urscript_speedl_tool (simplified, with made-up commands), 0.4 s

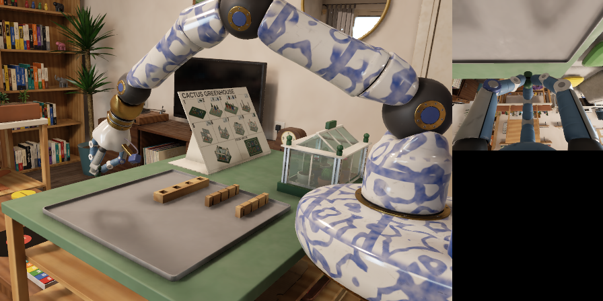R -308 305 936, -43 85 30, -85 -28 -45, 10, tips 0 -12 146, 11 7 145, -11 7 145. Base. Camera 410, 1 25 97, 100 -6 0

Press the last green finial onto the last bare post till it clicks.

speedl(in_tool([-0.087, -0.157, -0.150, 0.07, -0.02, 0.11]), a=5)
rq_move(221)
set_thumb([0.000, 0.002, -0.003])
set_index([0.000, 0.000, 0.000])
set_middle([0.000, 0.000, 0.000])
set_base([0.000, 0.000, 0.000])
